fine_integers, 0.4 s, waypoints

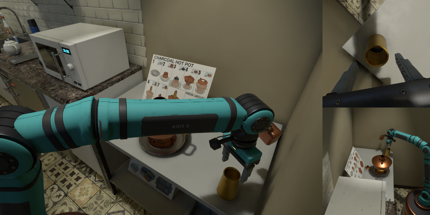R 698 -371 145, 0 0 -100, 31 95 0, 76. Base. Camera 295 -512 666, 51 63 -58, 76 -65 -5
69763,-37148,14515,4879,31031,9,7628,0,0,0

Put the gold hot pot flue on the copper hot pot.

69769,-37075,10291,4879,31030,10,7628,1,0,1
